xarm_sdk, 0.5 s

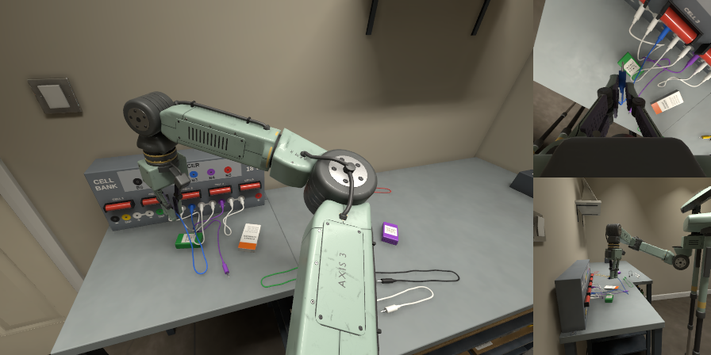R 597 366 155, 4 9 -100, 90 -43 0, 10. Base. Camera 242 24 518, 82 23 -53, 27 -96 0
arm.set_servo_cartesian([596.5, 365.8, 155.2, -179.8, -5.3, 64.7])
arm.set_gripper_position(72)
base.move(0.0, 0.0, 0.0)

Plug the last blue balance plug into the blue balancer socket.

arm.set_servo_cartesian([667.1, 352.9, 186.8, -179.8, -5.7, 32.0])
arm.set_gripper_position(2)
